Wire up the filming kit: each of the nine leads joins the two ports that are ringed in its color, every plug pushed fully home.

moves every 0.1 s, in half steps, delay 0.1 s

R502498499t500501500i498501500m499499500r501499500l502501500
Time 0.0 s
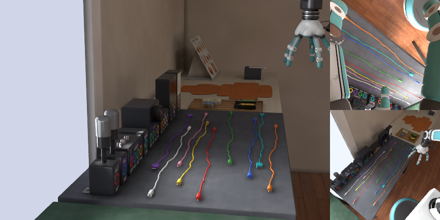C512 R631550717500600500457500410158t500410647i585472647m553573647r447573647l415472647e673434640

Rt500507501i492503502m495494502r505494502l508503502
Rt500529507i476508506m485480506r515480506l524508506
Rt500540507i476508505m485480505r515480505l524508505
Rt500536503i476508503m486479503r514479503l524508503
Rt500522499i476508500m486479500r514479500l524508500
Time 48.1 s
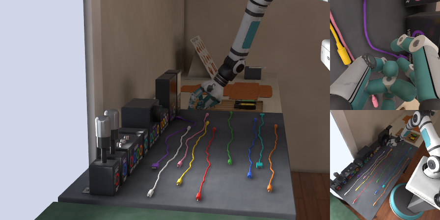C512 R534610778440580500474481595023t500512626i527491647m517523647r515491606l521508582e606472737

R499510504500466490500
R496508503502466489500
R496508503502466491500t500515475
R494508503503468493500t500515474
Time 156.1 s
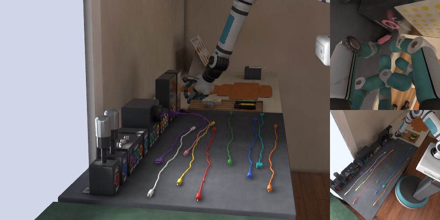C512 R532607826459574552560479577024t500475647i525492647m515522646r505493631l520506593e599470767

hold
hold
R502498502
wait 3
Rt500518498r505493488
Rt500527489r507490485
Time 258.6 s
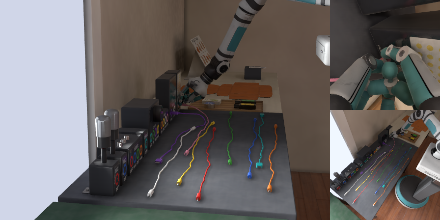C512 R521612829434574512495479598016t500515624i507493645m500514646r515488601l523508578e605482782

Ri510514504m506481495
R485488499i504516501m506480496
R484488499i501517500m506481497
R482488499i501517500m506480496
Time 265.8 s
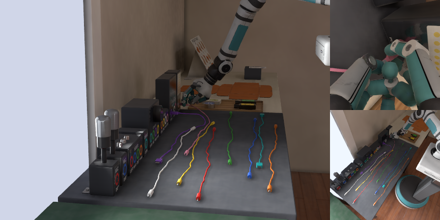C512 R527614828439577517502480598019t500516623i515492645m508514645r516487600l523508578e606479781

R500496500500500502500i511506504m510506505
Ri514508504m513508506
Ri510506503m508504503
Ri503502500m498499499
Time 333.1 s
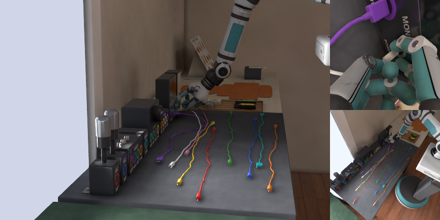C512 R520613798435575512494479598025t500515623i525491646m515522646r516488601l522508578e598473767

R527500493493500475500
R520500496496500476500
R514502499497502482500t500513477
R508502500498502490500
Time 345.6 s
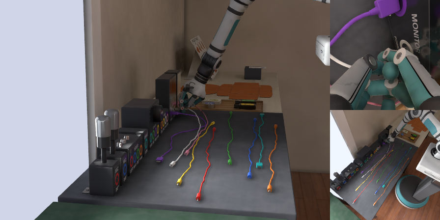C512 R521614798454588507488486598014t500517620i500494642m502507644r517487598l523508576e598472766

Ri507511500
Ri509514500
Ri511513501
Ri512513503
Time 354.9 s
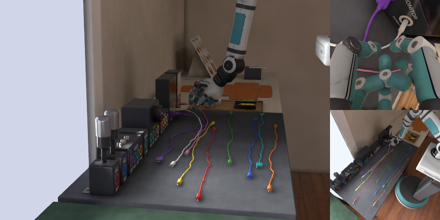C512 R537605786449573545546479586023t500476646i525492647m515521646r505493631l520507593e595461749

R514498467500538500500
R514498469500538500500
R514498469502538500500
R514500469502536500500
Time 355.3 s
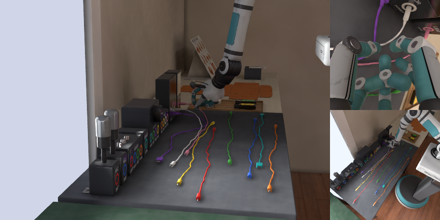C512 R539605780461573556566479572023t500476646i525492647m515521646r505493631l520507593e593461740

R512500469500536500500
R513500471500538500500
R511502471500538500500
R511502471500538500500
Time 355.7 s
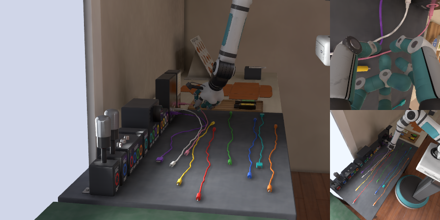C512 R542605773478573565583478552023t500476646i525492647m515521646r505493631l520507593e590463731

R511502473500536500500
R511504473500536500500
R509504474500538500500
R509502474500538500500
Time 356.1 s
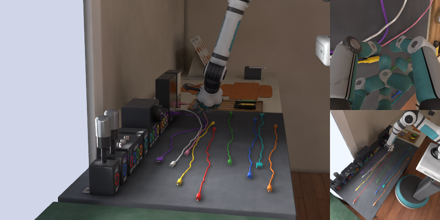C512 R545606767496572569594478527023t500476646i525492647m515521646r505493631l520507593e588467724

R510502476500536500500
R510502478500534500500
R508502480500530500500
R507502484500522500500
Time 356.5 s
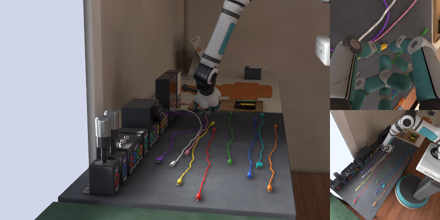C512 R547607761515572568598478502023t500476646i525492647m515521646r505493631l520507593e586471721

R506500491500516500500
R504500497
hold
R502498502500500500500
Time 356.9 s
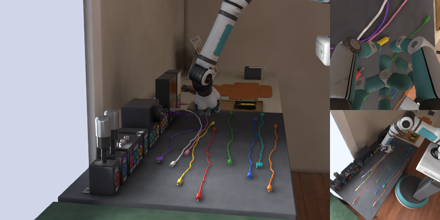C512 R547607759521572566597478492023t500476646i525492647m515521646r505493631l520507593e586474720

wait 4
R501498504
hold
hold
hold
Rt500518498r505493488
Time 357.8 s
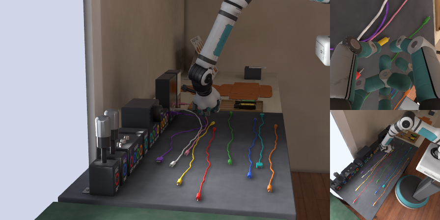C512 R547607760521572566597478492023t500476646i525492647m515521646r505493631l520507593e586474720

Rt500527489r507490485
Rt500533476r506491485
Rt500532468r504494487
Rt500526470r501494488
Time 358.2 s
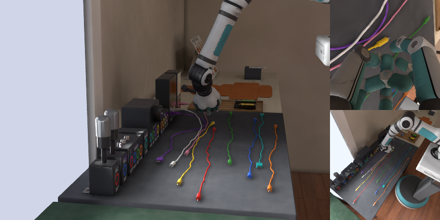C512 R547607760521572566597478492015t500503634i525492647m515521646r514488617l521507590e586474720

Rt500523473r499494489
Rt500522469r499493488
Rr499493487
Rt500518474r499493487
Rt500518474r499493486
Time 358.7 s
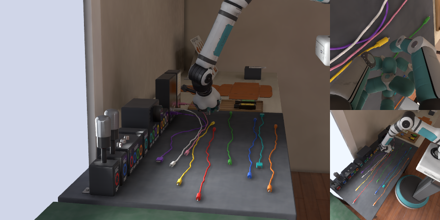C512 R547607760521572566597478492020t500510629i525492647m515521646r514490611l521508586e586474720

Rr499493486
Rt500518473r499492486
R503502504t500517472r499492485
R507514513502504500500t500517471
R509528525504506499500r498492485
R512538530506508499500t500517475r498492485
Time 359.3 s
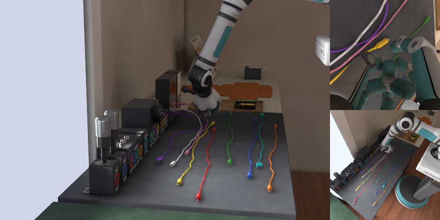C512 R548611762523571567597478490020t500511627i525492647m515521646r514490608l521508584e584478722

R510542531506508499500t500517475
R508540523504506499500
R507534513502502500500
R505528505t500516473
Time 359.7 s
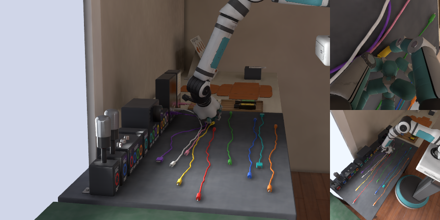C512 R550619767527568568596477485020t500512628i525492647m515521646r514491607l521508583e582487724

R502524502500500500500
R502514502t500516473
Rt500516475
R502502502
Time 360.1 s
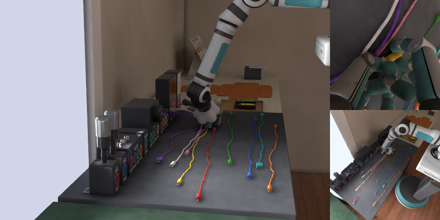C512 R550622767527568568596477485021t500512626i525492647m515521646r514490606l522508582e582490724

hold
Rt500516475
Rt500516474i490503500m494492501
Rt500516473m494492500
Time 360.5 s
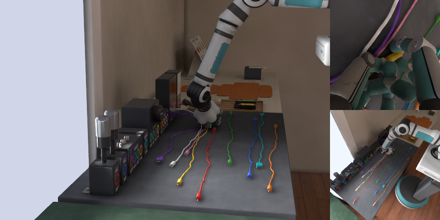C512 R550622767527569568596477485021t500512627i525492647m515521646r514490606l522508582e582490724

Rr498493488
Rt500516476i494503499m495493498
Ri491505497m494489496
Ri488506495m493486494
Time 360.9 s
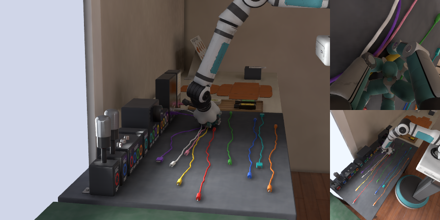C512 R550622767527568568596477485017t500512627i518493648m511517648r514490605l522508582e582490724

Ri486508493m492484492
Rt500515474i484509491m491482490
Rt500515473i484510490m492481489
Ri485511490m493481489
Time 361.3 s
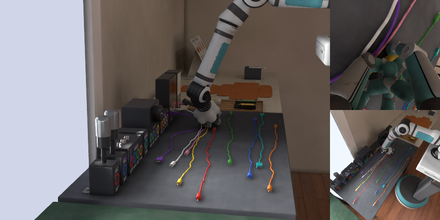C512 R550622767527568568596477484016t500513626i516493648m509515648r514490605l522508581e582490724

Rt500515476i486512490m495481489
Ri487513490m496481489
Ri488514491m498481490
Rt500515475i488514490
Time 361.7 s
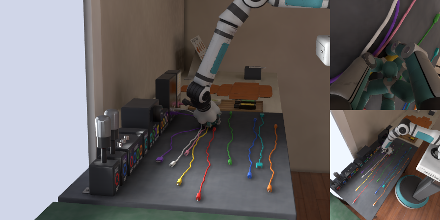C512 R550622767527568568596477484016t500513626i516494648m509515648r514490605l522508581e582490724

R502500500t500515474i488515490m499480489
R501482496498498500500i488516490m499479489
R500462492498496500500i488517489m499478489
R497450486500490500500
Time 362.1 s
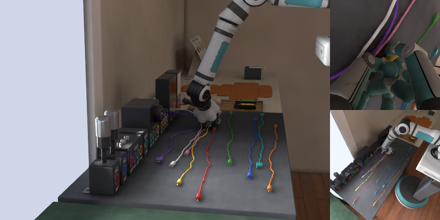C512 R549619766526568568596477486015t500513625i515493646m508514646r514490604l522508581e582486724

R494452481500482500500
R490464478498474500500
R485476476498466500500
R485486476498464500500
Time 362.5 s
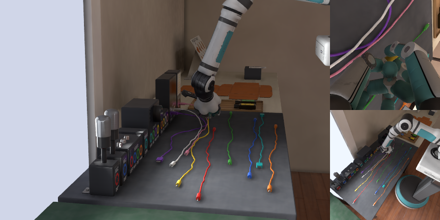C512 R547611762515569571597477501014t500513626i514493646m507514646r514490604l522508581e584478720

R487490476498464500500
R488490478498462500500
R486490480498462500500
R486490480498462500500
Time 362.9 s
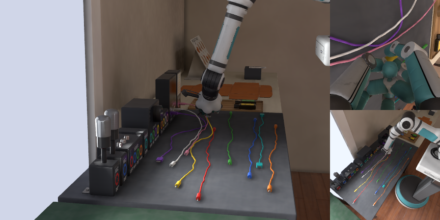C512 R543609757495570572593477529014t500513625i514493646m507514646r514490604l522508581e586472716

R486492478496464501500
R488494480496464501500
R486494482498462500500
R486494482498462500500
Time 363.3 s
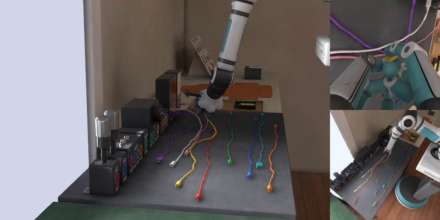C512 R538608751473571565580478557015t500513626i514493646m507514646r514490604l522508581e589467715

R486494482498464500500
R484494483498464498500
R484496483498462498500
R485498485498462500500
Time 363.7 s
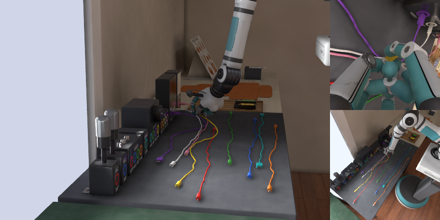C512 R534607747457572554560478577015t500513625i514493646m507514646r514490604l522508581e590464716

R485498485498462500500
R485498485498462498500
R483498485498462498500
R483498485498462500500
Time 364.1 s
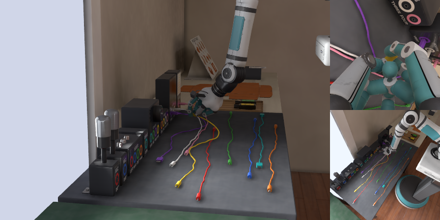C512 R530607743444573540536479591015t500513625i514493645m507514646r515490604l522508581e590462720

R483500485498464500500
R483500485500464498500
R479502486500462498500
R473504489498464498500
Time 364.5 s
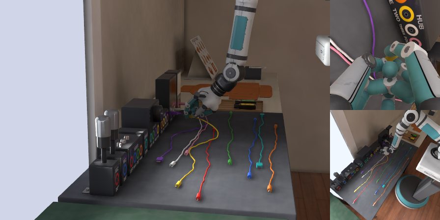C512 R526607739437574525513479597015t500513625i514493645m507514646r515490604l522508580e590462723

R472510491498468498500
R467518498500480500500
R468522504
R482514503498498500500
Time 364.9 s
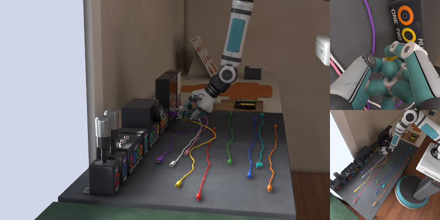C512 R518612737435575513495479598015t500513625i514493645m507514646r515489604l522508580e588467728

hold
hold
hold
hold
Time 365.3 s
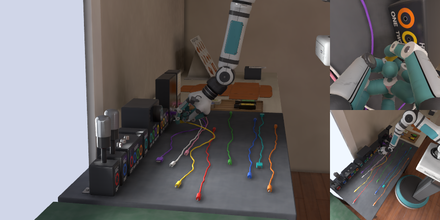C512 R517612737434575512494480598015t500513625i514493645m507514646r515490604l522508580e588468729

R493500503500500498500
R483502505
R477502506499500496500
R477502506499500496500
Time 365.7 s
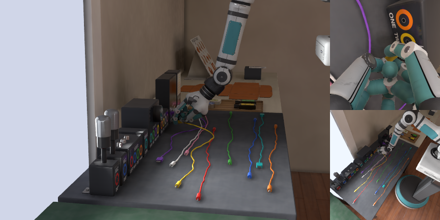C512 R514613738436576512494480598015t500513625i514493645m507514646r515489603l522508580e588469729

R479502506499500496500
R480502504499500496500
R484500503
R491500504
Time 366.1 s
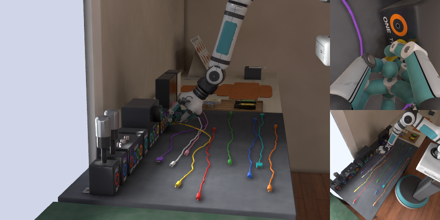C512 R510614739438578511494481598015t500513625i514493645m507514646r515490603l522508580e587470729

R494498503
R494496503500500500500
R496496501
R498496500
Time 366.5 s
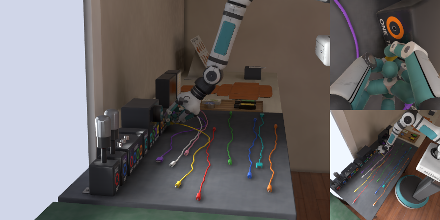C512 R508614739438578511493481598015t500513625i514493645m507514646r515489603l522508580e587471729

R498498502
R497500505
R497498505
R494496503
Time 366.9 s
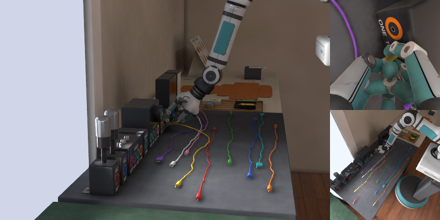C512 R507614739438578511493481598015t500513625i513493645m506513646r515489603l522508580e587471730

R490494502
R486492503
hold
R493494503
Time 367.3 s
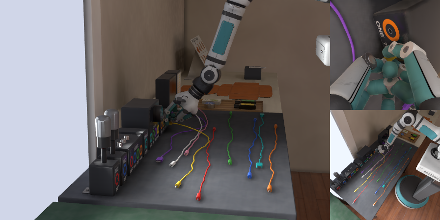C512 R506614739438578511493481598014t500514624i511492644m503512645r515489603l522508580e587472730

hold
hold
R500494502499500496500
R506494501498500490500
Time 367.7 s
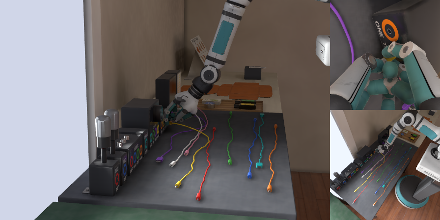C512 R506613739440579511493481598014t500514624i511492644m503512645r515489603l522508580e587471730

R506494501
hold
hold
hold
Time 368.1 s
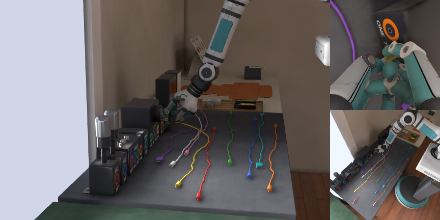C512 R506613739442581511492482598014t500514625i512492644m504512645r515489603l522508580e587470730

hold
R504498501
hold
hold
R504496499t500514477i510497500m506508500
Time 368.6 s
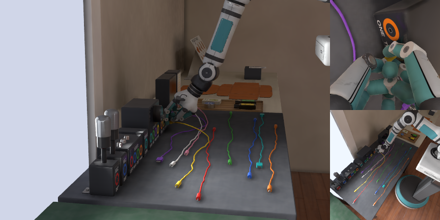C512 R507613739442581511492482598015t500514624i512492645m505513645r515489603l522508579e587470730

Rt500514476
R502496502i510496499m506509499
R502498502i509496499m506508499
Ri512497500m506507500
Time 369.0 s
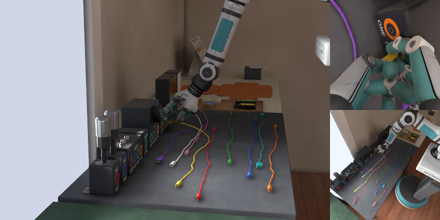C512 R507613739442581511492482598021t500514624i521489643m510520644r515489603l522508580e587470730

Rt500514477i515498501m508508501
Ri515500503m509508503
Ri514501505m509507505
Rt500514476i507504504m507503504
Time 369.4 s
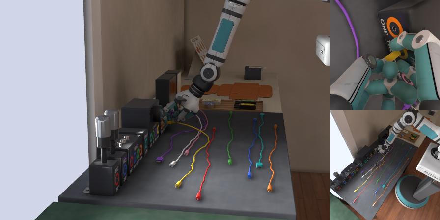C512 R508613739442581511492482598026t500514625i528487643m515526644r515489603l522508580e587470730

Ri501506503m504499503
Ri496507502m501496502
hold
R494496503500500498500
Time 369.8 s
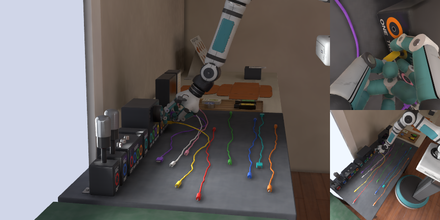C512 R508613739442581511492482598025t500514625i526491646m514525648r515489603l522508579e587470730

R504496501499500494500i500496497m499499496
R514496499498500490500i505491497m502503497
R522498500497500486500i505490498m502505498
R524500499497500486500i502499501m501500500
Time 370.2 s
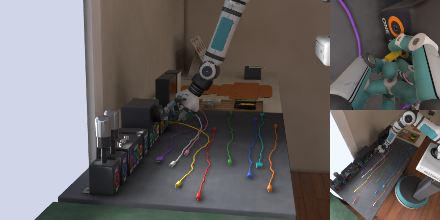C512 R509613739446584510492483598024t500514625i526487644m514524645r515489603l522508579e588469730

R518504499497500486500i499505502m500497501
R512506500498500488500t500514477i497507502
Rm500497502
R504500501
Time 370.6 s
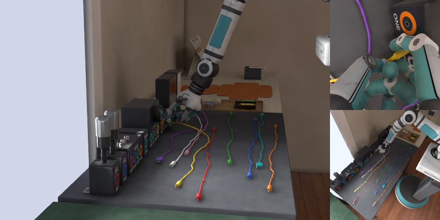C512 R513614738454588509490485598024t500515624i526490646m515522646r515489602l522508579e588468730

Rt500513476i499501501
hold
Ri490504501m494492500
Rt500514477m494492500r497494491
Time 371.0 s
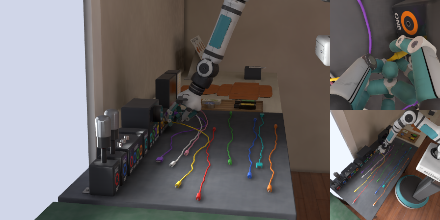C512 R513614738454588509490485598023t500514623i524492647m514520647r515489602l522508579e588468730

Ri490504500m494491500
Ri489504498m493490498
Ri491504499m494490498
Ri491505499m494490498
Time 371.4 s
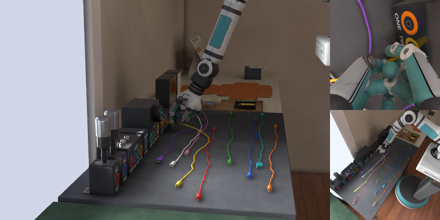C512 R513614738454588509490485598014t500515624i512496647m506510647r515489602l522508579e588468730

Ri490506497m494489496
Rt500513476i489507495m494489494
Rt500513478m497493495
Rm499493495
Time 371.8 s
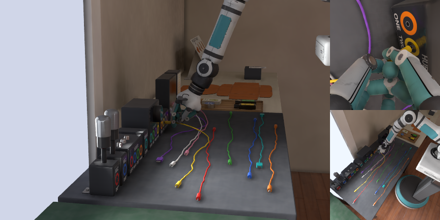C512 R513614738454588509490485598012t500515624i507496648m503507647r515489602l522508579e588468730

Rm500492495
Rt500513477m499492494
Rt500513476m499494496
Rm499495498
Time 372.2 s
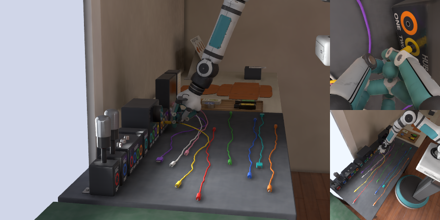C512 R513614738454588509490485598012t500515624i505497647m503508645r516489602l522508579e588468730

R498496500m499496498
R492494501498500500500t500513477
R488494502m500495498
R487494505
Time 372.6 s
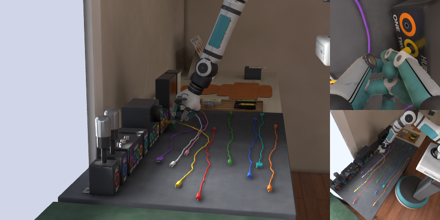C512 R512614738454588508490486599012t500515623i504497646m502508645r516489602l522508579e588468730

R485496505
R481496506
R477496506m503492498
R479496506m505488497
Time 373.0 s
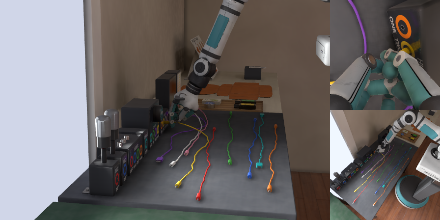C512 R510615738455589508490486599012t500515623i502496646m500508645r516488601l522508578e587470730

Rm507485496
Rm507484495
R487494505i498507498m507483495
Rm506483494
Rm506482493
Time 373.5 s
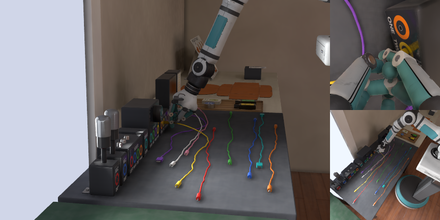C512 R509615739455589508491486599010t500514623i501494645m501506644r515488601l522508578e587470730

Rm506482492
R492494501
R498494500m506482492
R502494498
R506494497
